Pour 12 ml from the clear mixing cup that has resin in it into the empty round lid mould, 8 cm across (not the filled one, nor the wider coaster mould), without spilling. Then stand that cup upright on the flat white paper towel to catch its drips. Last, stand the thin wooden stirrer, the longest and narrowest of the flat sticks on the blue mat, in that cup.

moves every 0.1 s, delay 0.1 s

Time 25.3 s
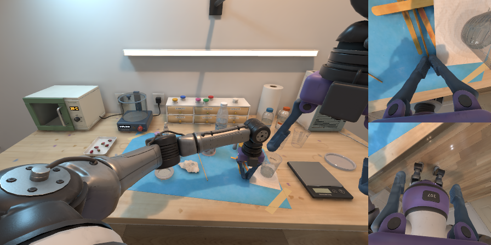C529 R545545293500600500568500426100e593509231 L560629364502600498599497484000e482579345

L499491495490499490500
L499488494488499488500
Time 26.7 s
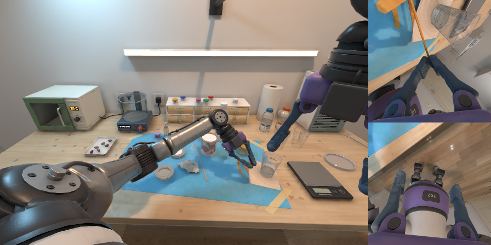C529 R546545293500600500568500426100e593509231 L563610360561564454579449534000e462589344

L508487505489487494500
L508481503490486494500
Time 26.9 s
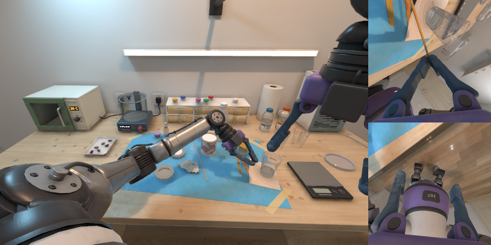C529 R545545293500600500568500426100e593509231 L565607361568558455573449546000e461591344

L509474501491484495500
L508468500492484496500
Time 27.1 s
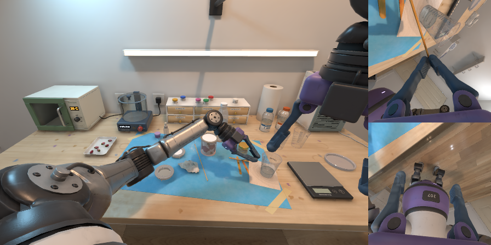C529 R545545293500600500568500426100e593509231 L566602362575551459565450557000e459592343

L507464502492484496500
L507462503492484496500
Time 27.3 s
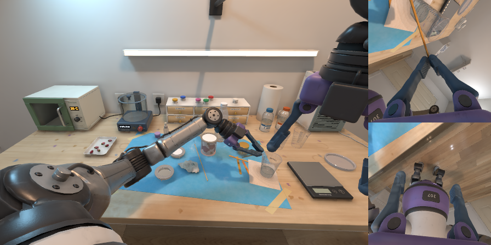C529 R545545293500600500568500426100e593509231 L568595362581547466556453568000e457593343

L507460504492484496500
L509460504492484496500
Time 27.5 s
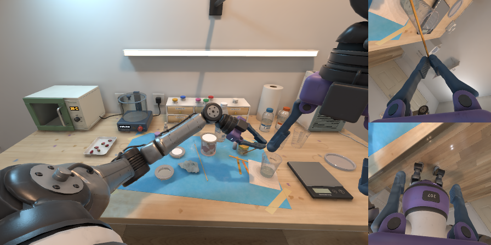C529 R545545293500600500568500426100e593509231 L570586363586543474546456577000e456592343

L513463502492484496500
L525475497492484496500
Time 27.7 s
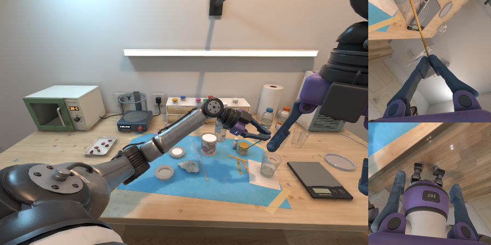C529 R546545293500600500568500426100e593509231 L572578363590539482534460585000e456591344

L538487493492484495500
L543496491493486495500
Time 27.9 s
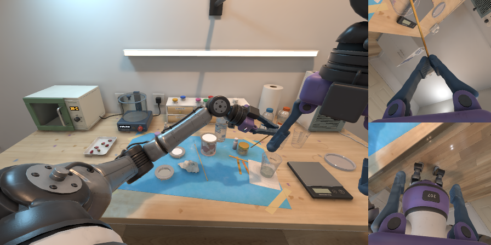C528 R546542302500600500569500428100e595506241 L577570372593536493521464591000e458588350

L541499490494487495500
L532501492496490496500
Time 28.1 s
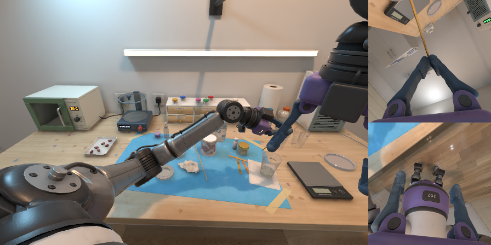C529 R545545293500600500568500426100e593509231 L588572360595532498512468594000e466592342

L521501495498494497500
L510501498499497499500
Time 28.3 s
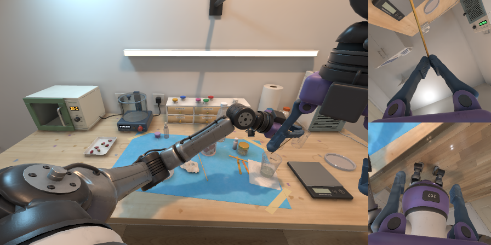C529 R545545293500600500568500426100e593509232 L594572358596529504505470595000e472594340

hold
hold
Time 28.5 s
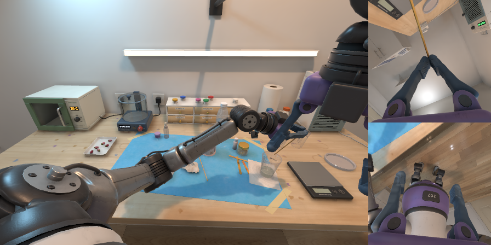C529 R545545293500600500568500426100e593509231 L596572358596529506503471596000e474594339

hold
L500501500
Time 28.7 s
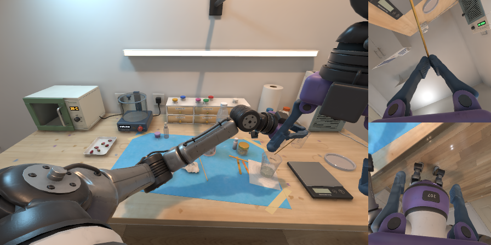C529 R546545293500600500568500426100e593509231 L596572358596529505503471596000e474594339

hold
L500501500
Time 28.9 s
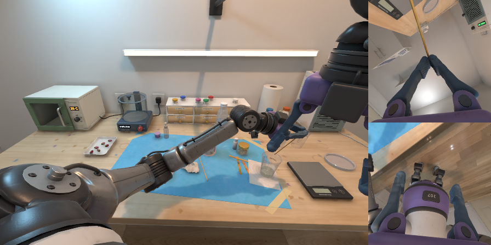C529 R546545293500600500568500426100e593509231 L596572358596529505503471596000e474594338

L500501500
hold
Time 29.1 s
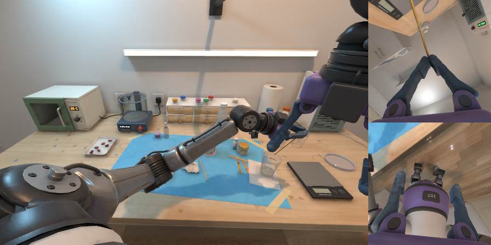C529 R546545293500600500568500426100e593509231 L596573358596529505503471596000e474594338

hold
hold
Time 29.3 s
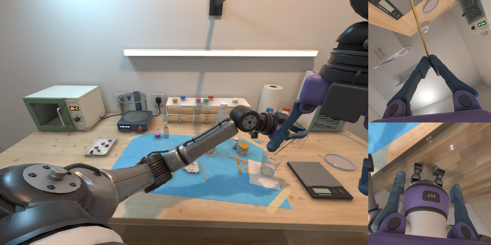C529 R545545293500600500568500426100e593509231 L596573358596529505503471596000e474594338

hold
hold
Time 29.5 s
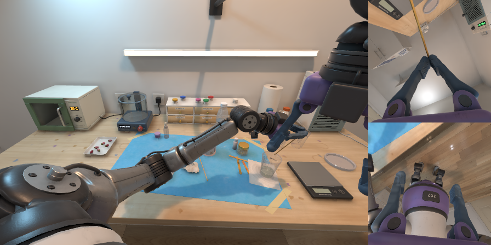C529 R545545293500600500568500426100e593509231 L596573358596529505503471596000e474594338

hold
hold
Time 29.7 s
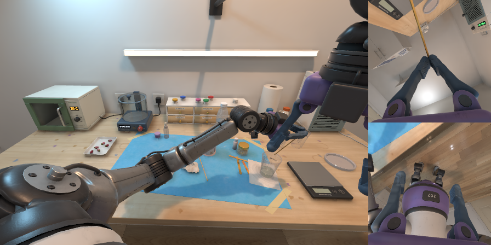C529 R545545293500600500568500426100e593509231 L596573358596529505503471596000e474594338

hold
L499508501
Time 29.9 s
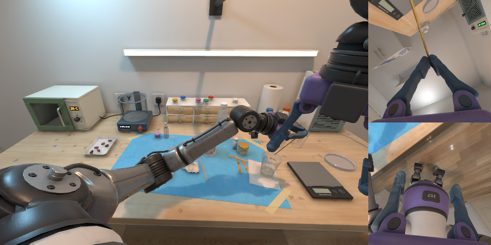C529 R545545293500600500568500426100e593509231 L596573358596529505503471596000e474594338

L498518502
L497527503
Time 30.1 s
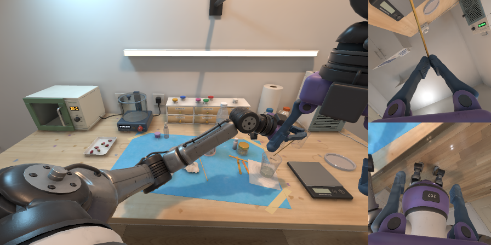C529 R545545293500600500568500426100e593509232 L595575358596529505503471596000e474595338

L496532504
L496533504
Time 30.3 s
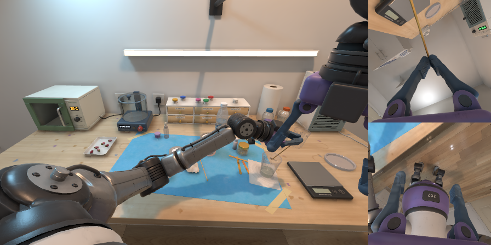C529 R545545293500600500568500426100e593509231 L595582359596529505503471596000e472597337

L496531504
L497526504
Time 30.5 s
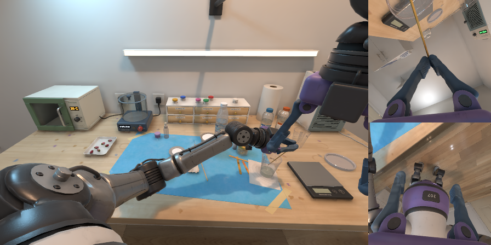C529 R545545293500600500568500426100e593509231 L594589360596529505503471596000e469599336

L497519502
L498515501
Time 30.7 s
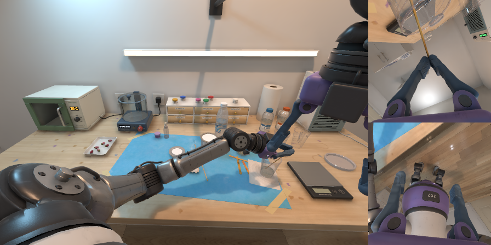C529 R545545293500600500568500426100e593509231 L593594361596529505503471596000e467601335

L499512501500500501500
L499507501
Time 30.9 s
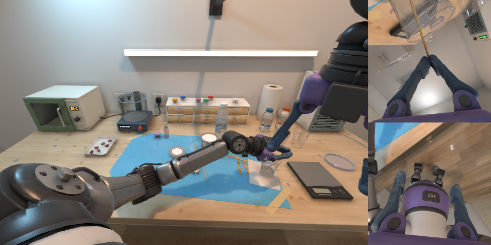C529 R545545293500600500568500426100e593509231 L593597361596529505503471596000e466602334

hold
L500500500
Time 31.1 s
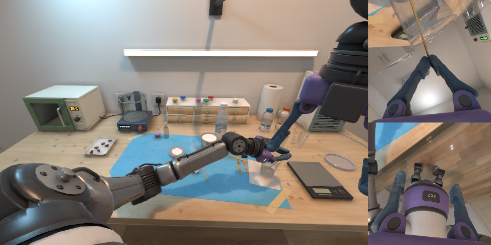C529 R545545293500600500568500426100e593509231 L593598361595529505504471596000e466602334

hold
hold
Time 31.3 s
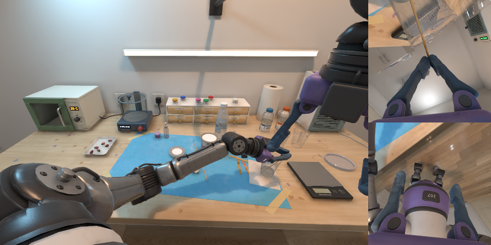C529 R546545293500600500568500426100e593509231 L593598361595529505504471596000e466602334

hold
hold
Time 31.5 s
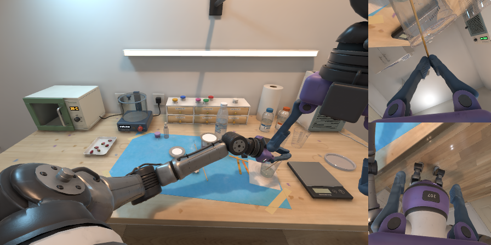C529 R545545293500600500568500426100e593509231 L593598361595530505504471596000e466602334

hold
L500499500
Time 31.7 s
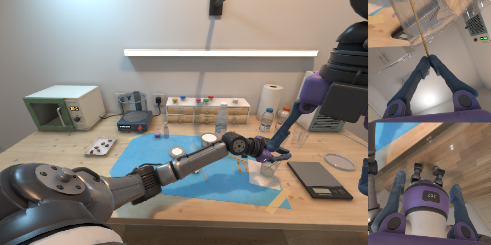C529 R545545293500600500568500426100e593509231 L593598361595530505504471596000e466602334

hold
hold
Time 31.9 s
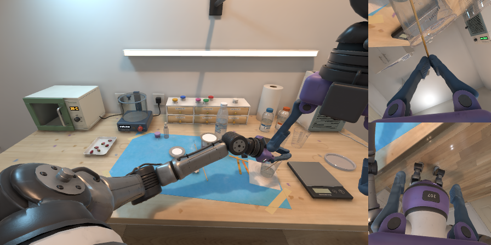C529 R545545293500600500568500426100e593509231 L593598361595529505504471596000e466602334

hold
L500500500500500500534
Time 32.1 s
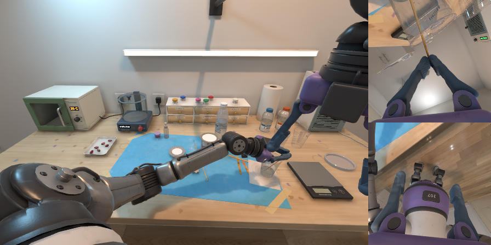C529 R545545293500600500568500426100e593509231 L593598361595529505504471596000e466602334

hold
hold
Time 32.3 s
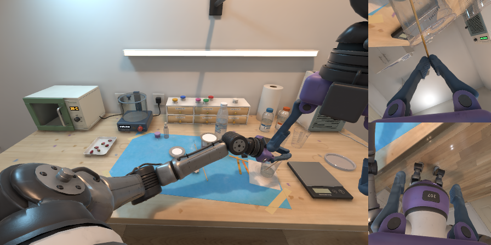C529 R545545293500600500568500426100e593509231 L593598361595529505504471596009e466602334

hold
hold
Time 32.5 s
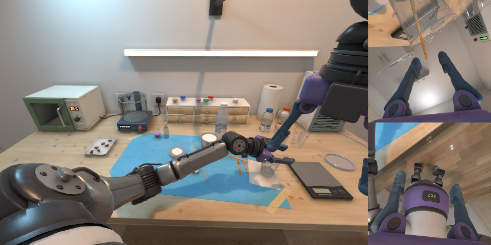C529 R545545293500600500568500426100e593509231 L593598361595529505504471596040e466602334

hold
hold
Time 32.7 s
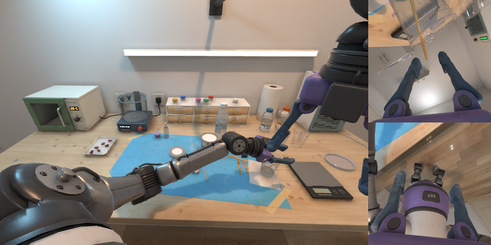C529 R545545293500600500568500426100e593509231 L593598361595529505504471596040e466602334

hold
L499500499
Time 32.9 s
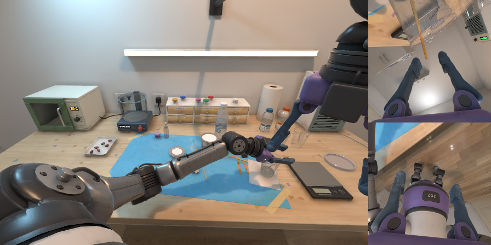C529 R545545293500600500568500426100e593509231 L593598361595529505504471596040e466602334

L492498499
L484494499
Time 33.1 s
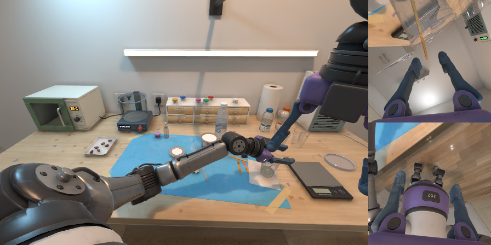C529 R546545293500600500568500426100e593509231 L592598361595530505504471596040e466602334

L478486499
L475478498
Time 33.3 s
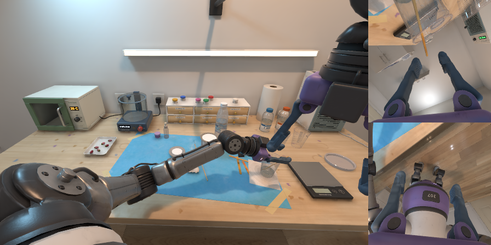C529 R545545293500600500568500426100e593509231 L588596361595530505504471596040e463602334

L476472498
L479472499
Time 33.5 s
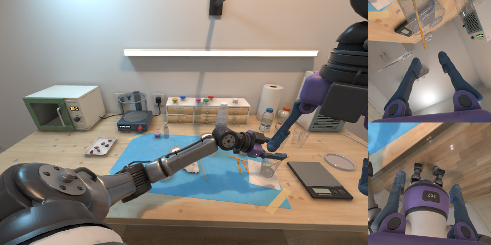C529 R545545293500600500568500426100e593509231 L582590360595530506503471596040e458601336

L484478499
L490485499
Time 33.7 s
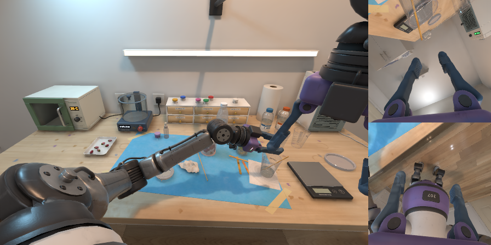C529 R546545293500600500568500426100e593509231 L578584360595530506503471596040e454600338

L496492499
hold
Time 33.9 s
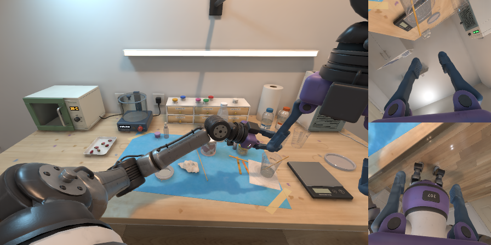C529 R546545293500600500568500426100e593509231 L576582360595530506503471596040e453598339

hold
hold
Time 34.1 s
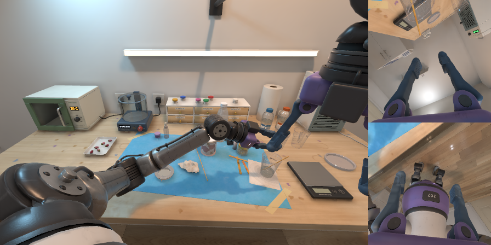C529 R545545293500600500568500426100e593509231 L576582360595530505504471596040e452598339

hold
hold
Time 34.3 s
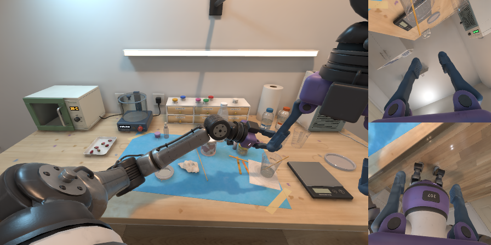C529 R545545293500600500568500426100e593509231 L576582360595530505504471596040e453598339

hold
hold
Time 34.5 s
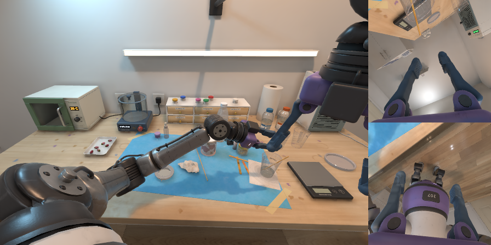C529 R545545293500600500568500426100e593509231 L576582360595530505504471596040e453598339

hold
hold
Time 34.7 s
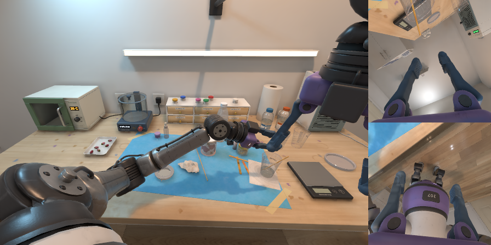C529 R545545293500600500568500426100e593509231 L576582360595530505504471596040e453598339

hold
hold
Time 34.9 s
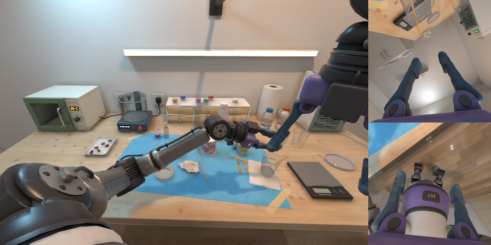C529 R545545293500600500568500426100e593509231 L576582360595530505504471596040e453598339

hold
hold
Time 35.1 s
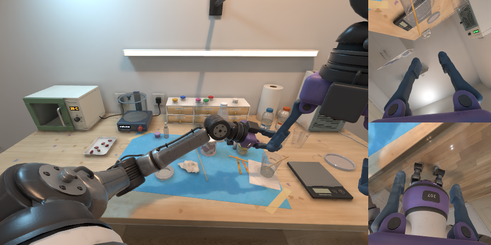C529 R545545293500600500568500426100e593509231 L576582360595530505504471596040e453598339

hold
hold
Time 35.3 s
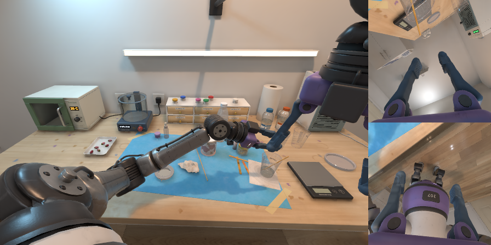C529 R545545293500600500568500426100e593509231 L576582360595530505504471596040e453598339

done
